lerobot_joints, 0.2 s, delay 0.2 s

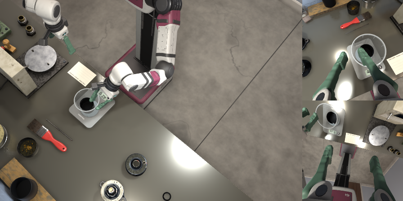R joints 113 6 8 -156 115 -158, 528 17 1248, 0 0 -100, 0 -100 0, 100. L joints 39 38 91 -135 86 7, 586 237 1066, 63 -20 -75, -18 -98 11, 29. Torso joints 807. Camera 848 693 2321, -32 -21 -92, -65 76 5
{"right_j1.pos": 112.8, "right_j2.pos": 5.5, "right_j3.pos": 7.9, "right_j4.pos": -156.3, "right_j5.pos": 115.0, "right_j6.pos": -158.0, "right_grip.pos": 100, "left_j1.pos": 38.7, "left_j2.pos": 37.7, "left_j3.pos": 91.4, "left_j4.pos": -135.3, "left_j5.pos": 86.3, "left_j6.pos": 7.0, "left_grip.pos": 29, "t1.pos": 807.5}

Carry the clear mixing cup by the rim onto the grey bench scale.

{"right_j1.pos": 113.5, "right_j2.pos": 5.6, "right_j3.pos": 6.4, "right_j4.pos": -156.3, "right_j5.pos": 114.1, "right_j6.pos": -158.4, "right_grip.pos": 100, "left_j1.pos": 38.7, "left_j2.pos": 50.4, "left_j3.pos": 104.1, "left_j4.pos": -122.6, "left_j5.pos": 93.5, "left_j6.pos": 18.1, "left_grip.pos": 70, "t1.pos": 807.4}
